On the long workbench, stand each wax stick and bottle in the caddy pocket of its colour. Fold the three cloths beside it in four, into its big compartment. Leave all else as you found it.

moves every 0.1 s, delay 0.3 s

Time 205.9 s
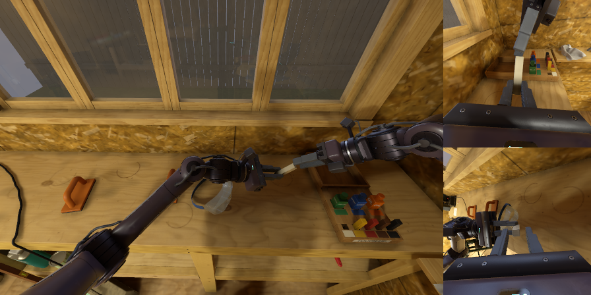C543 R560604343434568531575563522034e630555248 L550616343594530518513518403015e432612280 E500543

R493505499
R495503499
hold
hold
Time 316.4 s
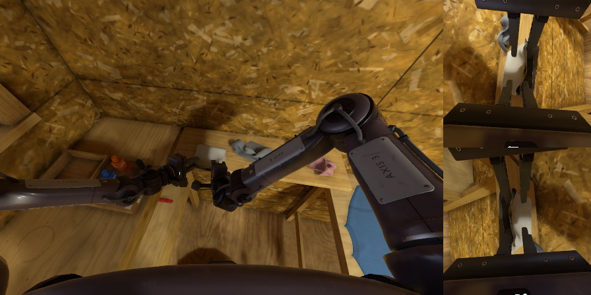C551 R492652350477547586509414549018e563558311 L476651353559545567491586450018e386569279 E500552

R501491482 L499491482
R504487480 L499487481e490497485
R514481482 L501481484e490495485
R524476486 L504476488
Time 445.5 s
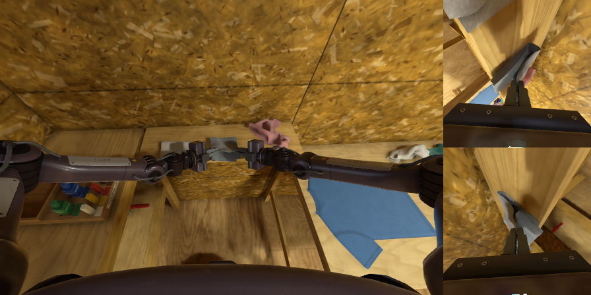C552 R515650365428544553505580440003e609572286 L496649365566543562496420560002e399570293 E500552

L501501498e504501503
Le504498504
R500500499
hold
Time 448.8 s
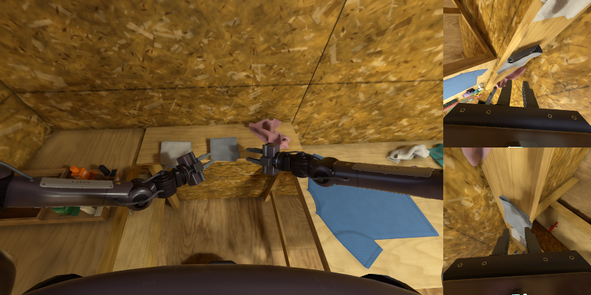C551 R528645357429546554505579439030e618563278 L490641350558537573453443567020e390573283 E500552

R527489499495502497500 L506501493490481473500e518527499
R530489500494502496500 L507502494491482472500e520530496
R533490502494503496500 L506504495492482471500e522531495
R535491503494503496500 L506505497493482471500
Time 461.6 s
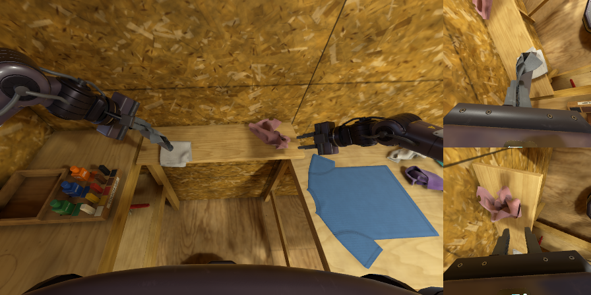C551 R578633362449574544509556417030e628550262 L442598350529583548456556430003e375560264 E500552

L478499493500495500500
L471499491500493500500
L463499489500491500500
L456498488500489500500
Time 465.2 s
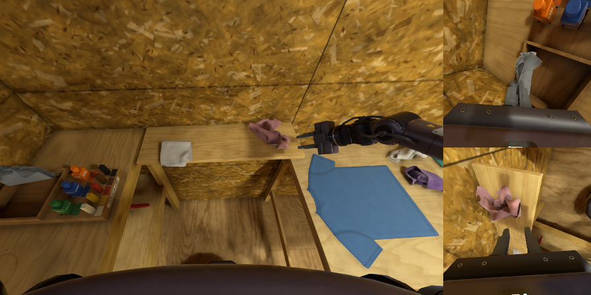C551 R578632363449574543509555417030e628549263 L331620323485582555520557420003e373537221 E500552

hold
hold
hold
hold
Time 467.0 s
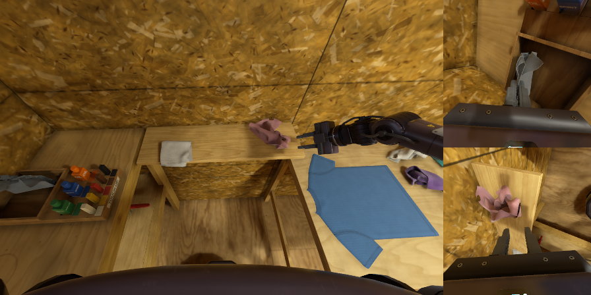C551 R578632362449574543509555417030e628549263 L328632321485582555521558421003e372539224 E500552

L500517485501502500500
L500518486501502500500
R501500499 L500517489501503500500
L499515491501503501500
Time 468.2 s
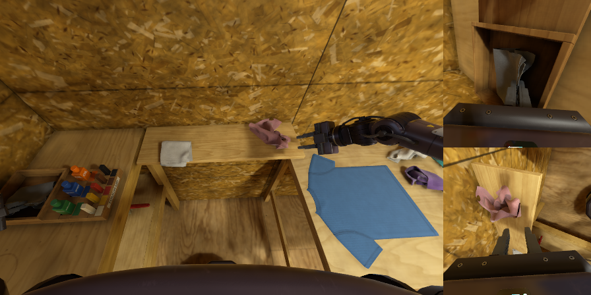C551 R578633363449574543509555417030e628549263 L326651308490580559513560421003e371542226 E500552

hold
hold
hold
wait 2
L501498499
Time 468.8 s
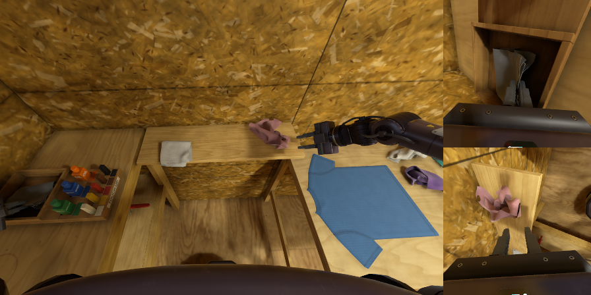C551 R578633363449574543509555417030e628549263 L326651308490580559513560421012e371542226 E500552

L501497498
L502493495
L503489493
L504485491500499500500
L505482490
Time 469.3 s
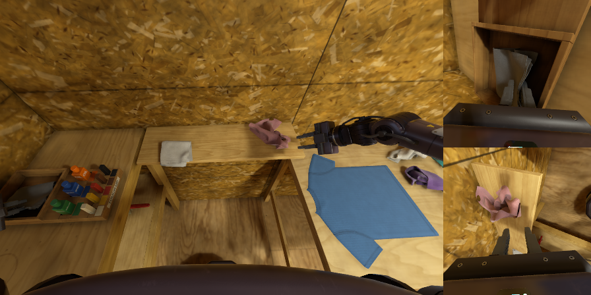C551 R578633362449574543509555417030e628549263 L327651307490580559513560421013e371542225 E500552

L507477490499499500500
L510473490499499500500
L512469493499499500500e510484480
L515465498499498500500
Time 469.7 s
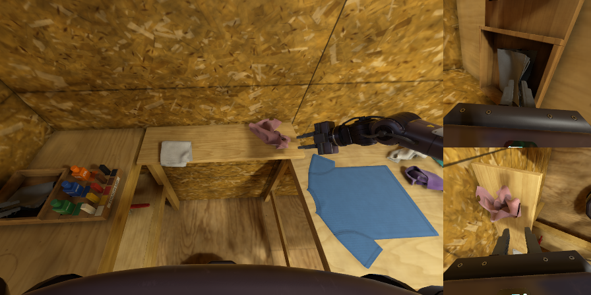C551 R578633363449574543509555417030e628549263 L328644304489580559514560421013e373538221 E500552

L517465502499499500500
L518469505498500499500
L516473507
L514477508499501500500
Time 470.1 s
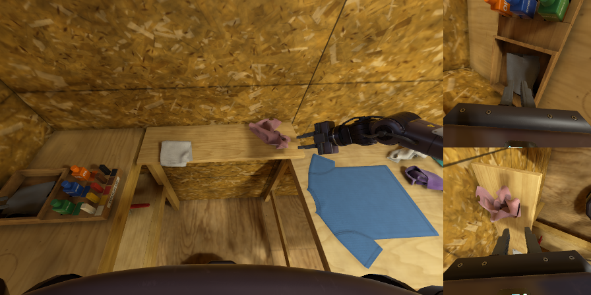C551 R578632363449574543509555417030e628549264 L334630302488581557516559421013e377530212 E500552

L511481506499501500500
L509485504499501499500
L507488503
L505492502
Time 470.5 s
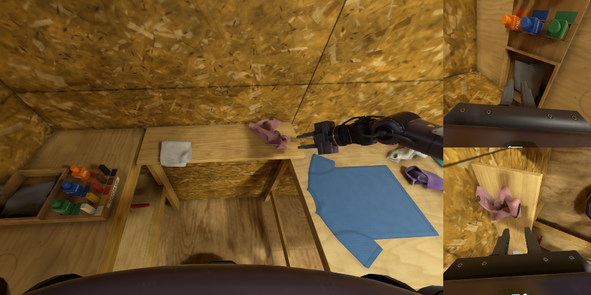C551 R578633363449574543509555417030e627549263 L340618306488582556515557419013e380524208 E500552

L503496500
hold
hold
hold
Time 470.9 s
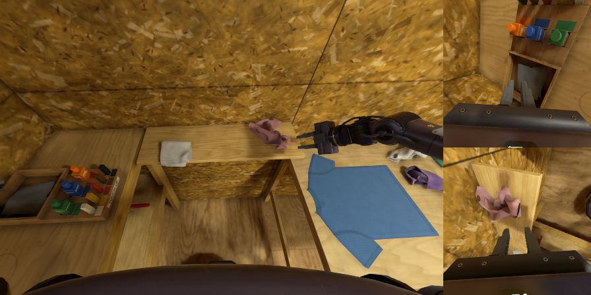C551 R578633363449574543509555417030e628549263 L343614307489583555515556418013e381523208 E500552

hold
hold
L500500499
hold
L500499499
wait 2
L502499499500500500540
L505499500500501500540
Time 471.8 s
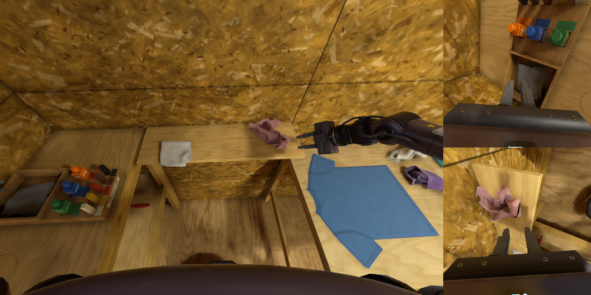C551 R578633363449574543509555417030e628549263 L343614307489583555515556419013e381523208 E500552

L509498501501501500540
L512498502501501501540
L517497503502501501533
L521497504502501500500
L525497505502502500500
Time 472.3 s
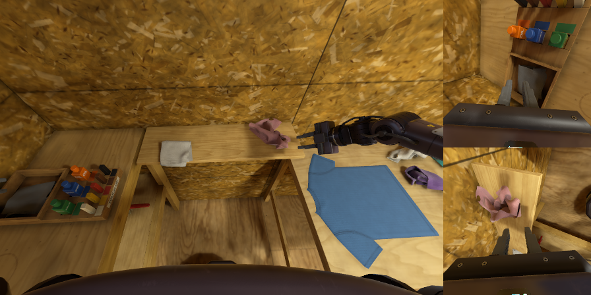C551 R578633363449574543509555417030e628549263 L345614308490583555514556419027e382523208 E500552

L529496506503503500500
L533496508504503500500
L537496509504502501500
L542496510505503501500e499505497
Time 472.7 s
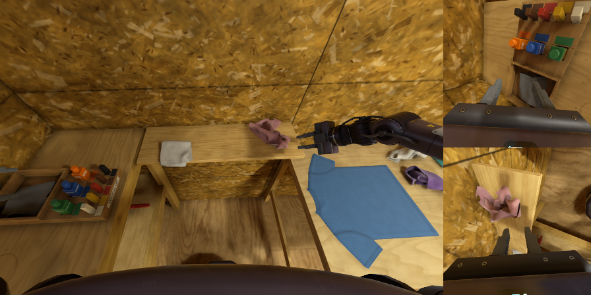C551 R578633363449574543509555417030e628549263 L353613310491581558512559420060e383522206 E500552

L545496511505504500500e497507499
L548499512506504500500
L550502513507504500500
L551506513508505500500
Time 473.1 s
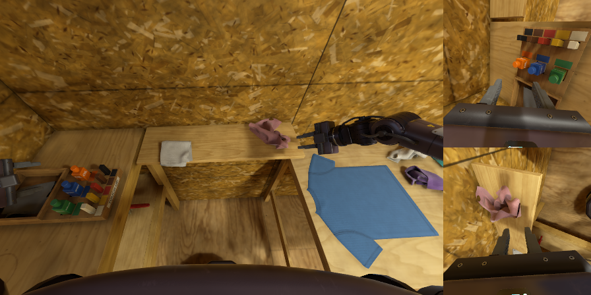C551 R578633363449574543509555417030e627549263 L370612315492577563508564423060e383523204 E500552

L550509513509505500500
L549510513510505500500
L549511513510505500500
L548514513510504500500
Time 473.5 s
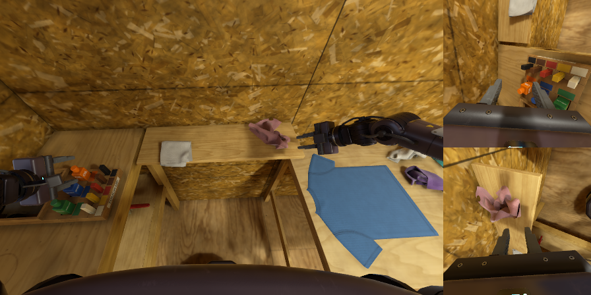C551 R578633363449574543509555417030e627549264 L392613321497570571503571430060e380527207 E500552

L547516514511504500500
L545519514512503500500
L542522513513501500500
L538526513514499500500
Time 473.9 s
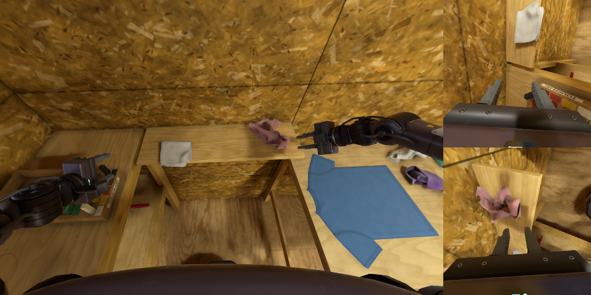C551 R578633363449574543509555417030e627549264 L414618328502559581499581441060e373536219 E500552

L535528513514499499500
L533529512514499499500
L529529512514498500500
L524528511513497500500
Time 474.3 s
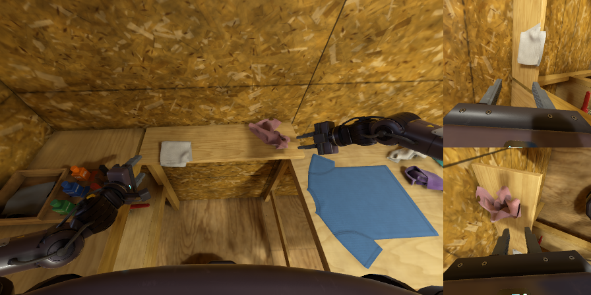C551 R578633362449574543509555417030e627549263 L433629334504543590497590457060e370560244 E500552

L519526510511497499500e533549510
L513524509509497499500e529542497
L509523507508497500500e527536492
L506521506507498500500e525529492
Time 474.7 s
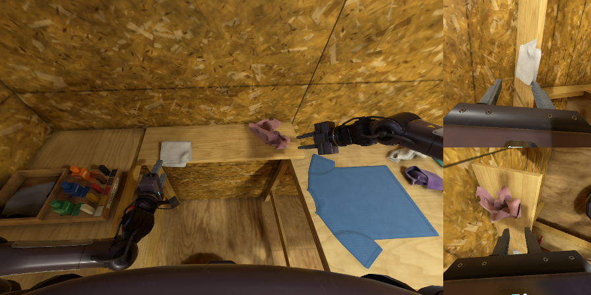C551 R578633362449574543509555417030e627549263 L445643339502524597499597476060e383587259 E500552

L504518505506498500500e522523492
L502515504504498500500e518518494
L502512503503499500500e515513496
L501507502502499500500e510509496
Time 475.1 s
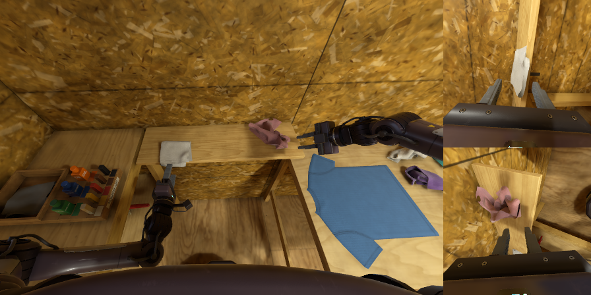C551 R578633362449574543509555417030e627549263 L450653343498511599500599489060e395604257 E500552

L500504500e506506496
hold
L499500499
hold
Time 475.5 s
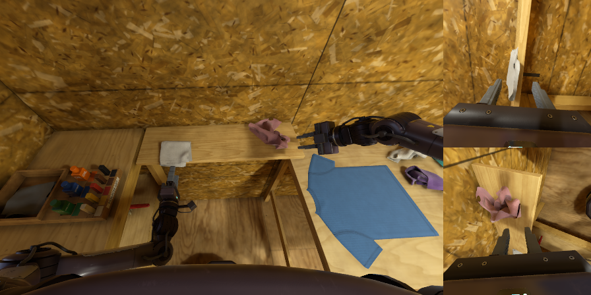C551 R578633362449574543509555417030e627549263 L451659345496506600500600494060e402610253 E500552

hold
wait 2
L499499499501500500500
L498499499
hold
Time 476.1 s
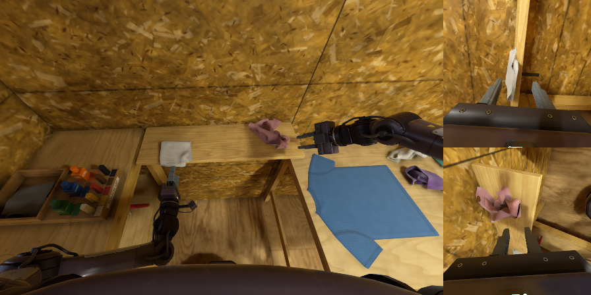C551 R578633362449574543509555417030e627549263 L452659345496506600500600494060e402610253 E500552

hold
L499500499
hold
L499500500
L499500502
L499500505e502502497
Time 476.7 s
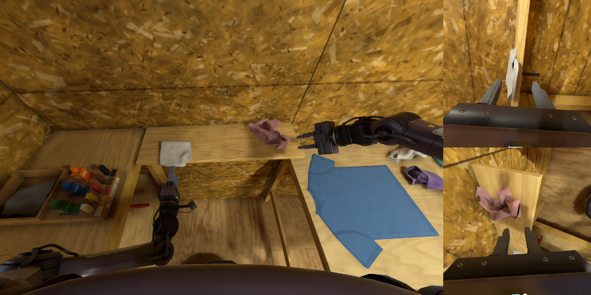C551 R578633362449574543509555417030e627549263 L451659345495505600500600495060e402610253 E500552

L499501508e504503496
L498503512e505503501
L498504516
L498505518
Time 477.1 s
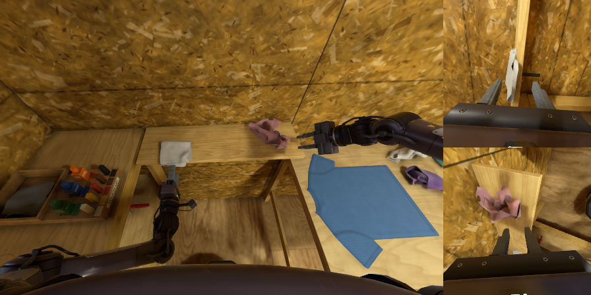C551 R578633362449574543509555417030e627549263 L451660347496505600500600495060e403611253 E500552

L498505519
L497506516
L498505512
L498503508
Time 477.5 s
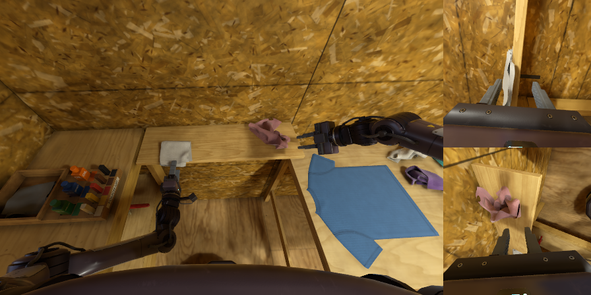C551 R578633362449574543509555417030e627549263 L451662355495505600500600495060e405612254 E500552

L498501505
L499502502
L500504500
L499504499
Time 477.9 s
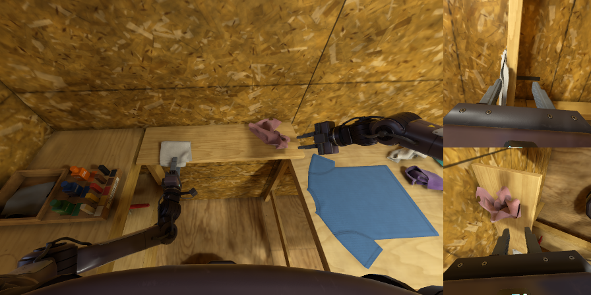C551 R578633362449574543509555417030e627549263 L450664360495505600499600495060e408613257 E500552

hold
L499501497
L499501496
L499501494
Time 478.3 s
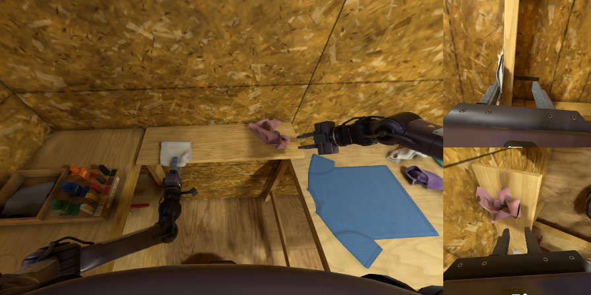C551 R578633362449574543509555417030e627549263 L450665361495505600500600495060e409614257 E500552

L500501492
L500500492
L500500493
L499501495
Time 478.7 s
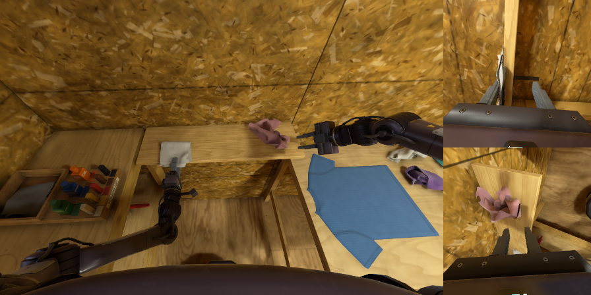C551 R578633362449574543509555417030e627549263 L450665360495505600500600495061e409614257 E500552

hold
hold
L499494497502500500500
L499487496505500500500
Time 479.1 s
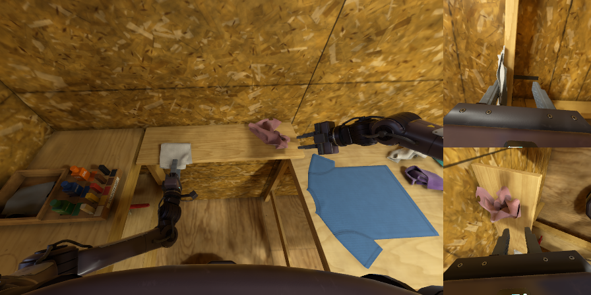C551 R578633362449574543509555417030e627549263 L450665358495505600500600495061e408614256 E500552

L499481497
L500479497501500500476
L499483497
L499490498e495495504
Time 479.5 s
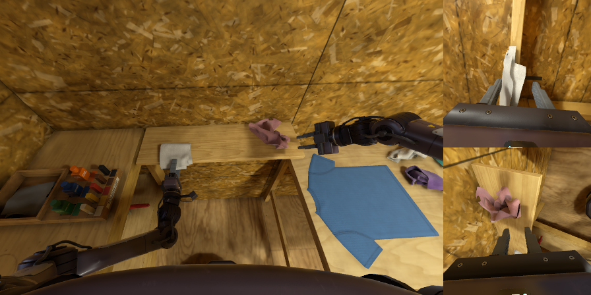C551 R578633362449574543509555417030e627549263 L450662357496501600499600499060e408614255 E500552

L499493498
L499494498
L499495497
L499495498
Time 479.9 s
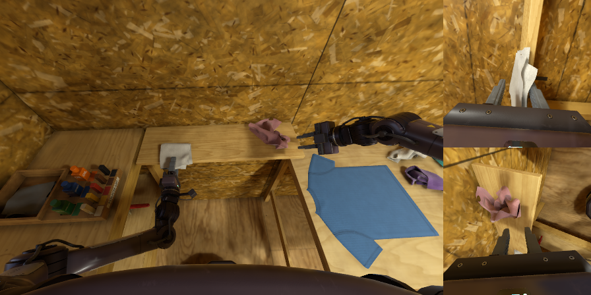C551 R578633362449574543509555417030e627549263 L451656357496501600499600499039e404611256 E500552

L499497500
L499499502
hold
hold
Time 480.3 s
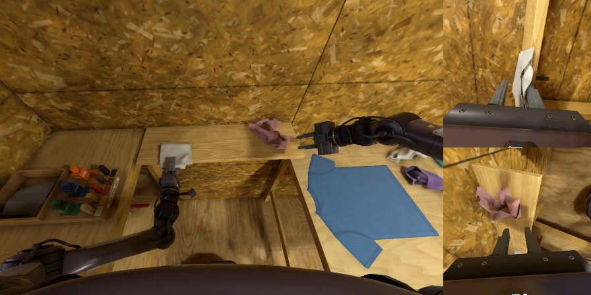C551 R578633362449574543509555417030e627549263 L451654356496501600499600499036e403611255 E500552

L499500499501500500464
hold
hold
hold
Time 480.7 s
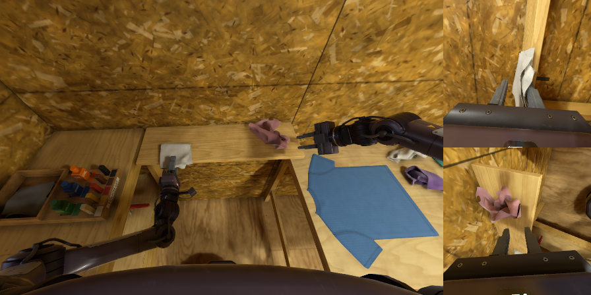C551 R578633362449574543509555417030e627549263 L451654357496500600499600500036e403611256 E500552

hold
hold
hold
hold
hold
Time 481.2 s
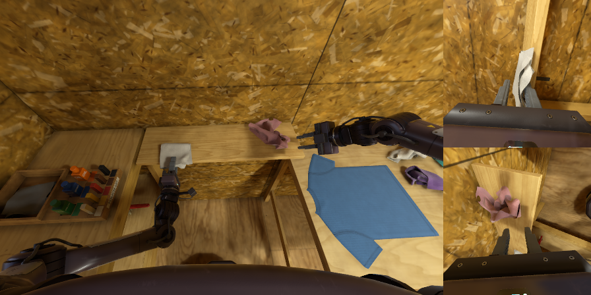C551 R578633362449574543509555417030e627549263 L451654357496500600499600500021e404611256 E500552

hold
hold
L499498499499500500500
L499498499499501500500
L498497499498502500500
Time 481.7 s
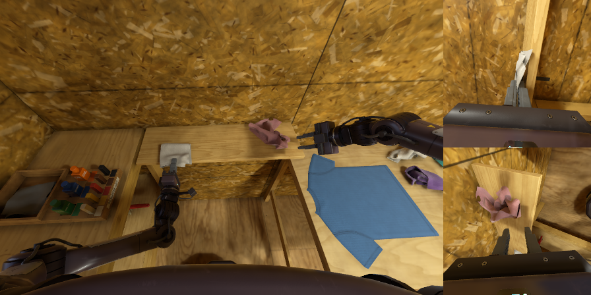C551 R578633362449574543509555417030e627549263 L451654357496500600499600500003e404611256 E500552

L498496499497502500500
L498494500497502500500
L498493500496503500500
L498491500495504500500
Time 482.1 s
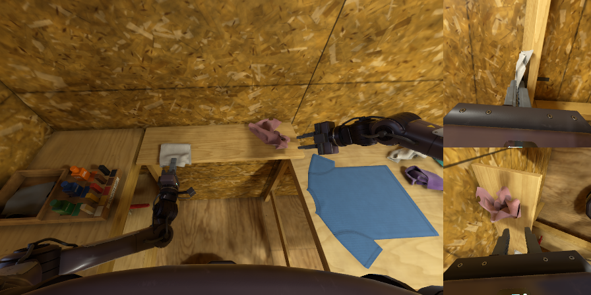C551 R578633362449574543509555417030e627549263 L450653357497503600499600497003e402609256 E500552

L497490500494504501500
L497489500493505501500
L497487500492506501500
L496485500491506501500
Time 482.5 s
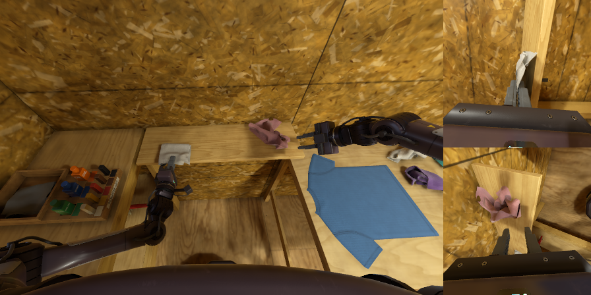C551 R578633362449574543509555417030e627549263 L450650357502509600498600491003e396605256 E500552

L496485500490506501500
L496483500489507501500
L495481500488508501500
L493479500487509502500
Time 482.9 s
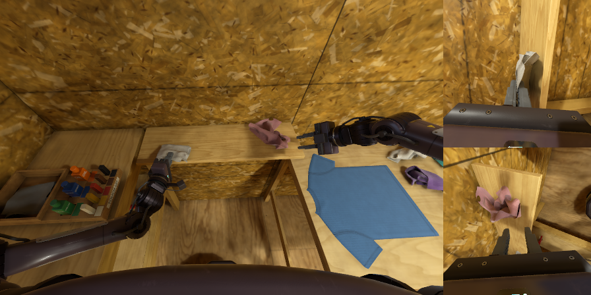C551 R578633362449574543509555417030e627549263 L449644358510523597495597478003e387595255 E500552

L492477498486509502500
L488472497485509503500
L483469496484509504500
L479467494484508505500
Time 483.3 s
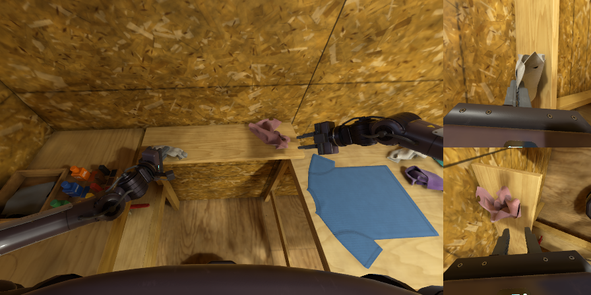C551 R578633362449574543509555417030e627549263 L446636358520540589489592461003e377579253 E500552

L476465493484507506500
L472466492485506505500
L469468491486503504500
L464471489488499504500
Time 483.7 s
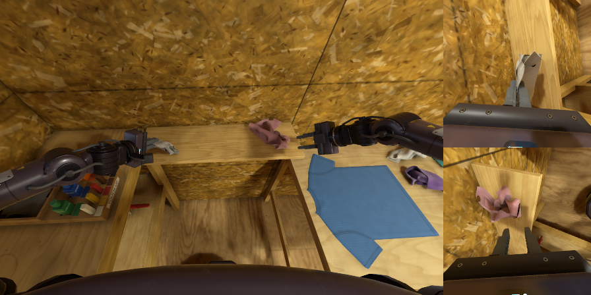C551 R578633362449574543509555417030e627549263 L439621357527561575478579444003e371561249 E500552

L460474487490496503500
L457477485493494502500
L454480484494492502500
L452484483495491501500
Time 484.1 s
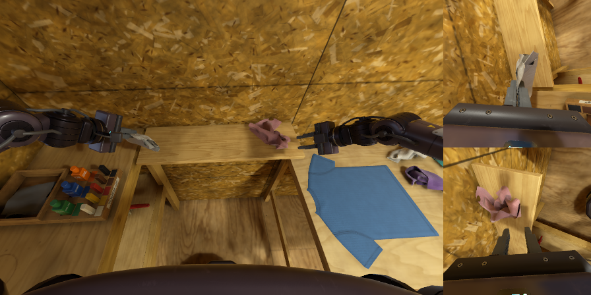C551 R578633362449574543509555417030e627549263 L424608353523576561472566430003e370554246 E500552

L451487484496490501500
L451491484497489501500e501490481
L450494485498488501500e502490482
L449497485499488500500e503489482
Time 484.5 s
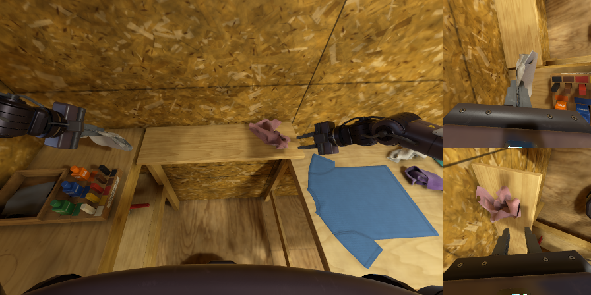C551 R578633362449574543509555417030e627549263 L403599346514581557480559421003e370546237 E500552

L448499485499488500500e503490483
L450500485500489500500e503494487
L453502486500490501500
L457503487500491501500
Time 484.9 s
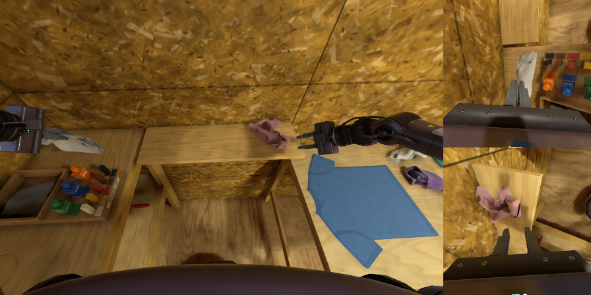C551 R578633362449574543509555417030e627549263 L380597340504583556495556418003e371540227 E500552

L460505488500492500500
L463507490500493500500
L467508491500494500500
L471508492501495500500
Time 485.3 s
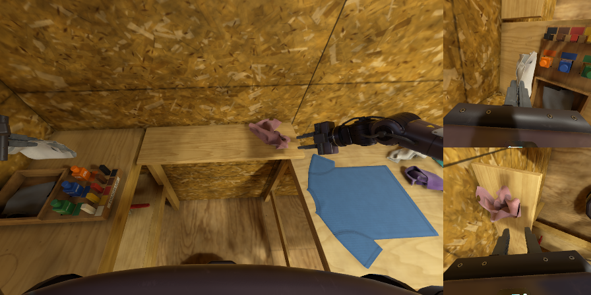C551 R578633362449574543509555417030e628549263 L360599334495583556507556418003e373537221 E500552

L473508493501496501500
L476507493500496501500
L480507494500497500500
L484506495501498500500
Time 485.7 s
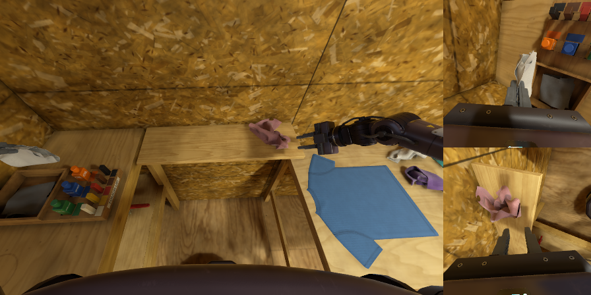C551 R578633362449574543509555417030e628549263 L345603331490582556514557419003e373536220 E500552

L486505496501498500500
L488503496500498500500
L492502496500498500500
L495501497
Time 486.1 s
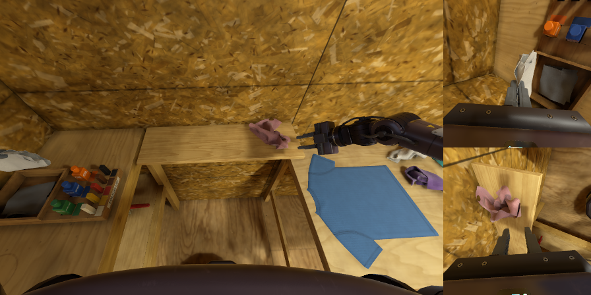C551 R578633362449574543509555417030e628549263 L336606329488582556517557420003e373537221 E500552

L497500498
hold
hold
hold
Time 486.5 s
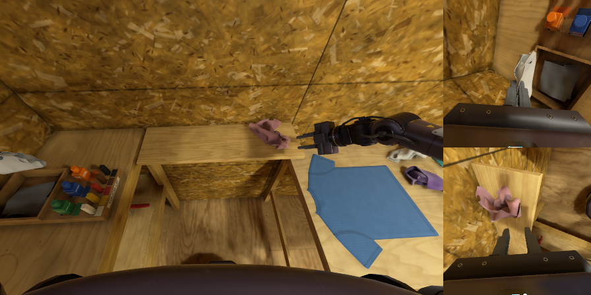C551 R578633362449574543509555417030e628549263 L332607328487582556519557420003e373537222 E500552

hold
hold
L503499498
hold
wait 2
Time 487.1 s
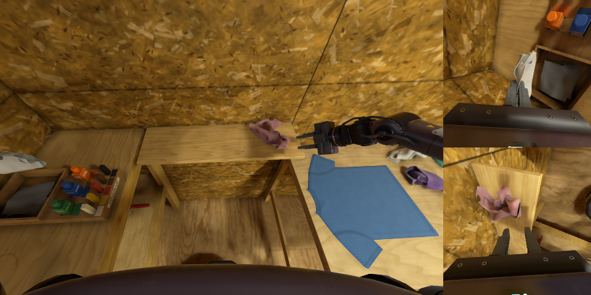C551 R578633362449574543509555417030e628549263 L332607328487582556519557420003e373537222 E500552

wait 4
L500501499
L499504499
L499506499
L498509499500501500500
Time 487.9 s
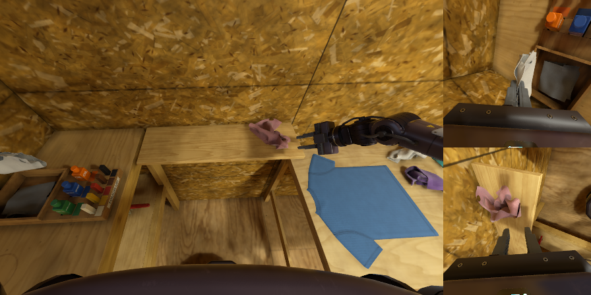C551 R578633362449574543509555417030e628549263 L332607328487582556519557420003e373537221 E500552

L498511498
L497514498500501500500
L497516498
L497518498501501500500
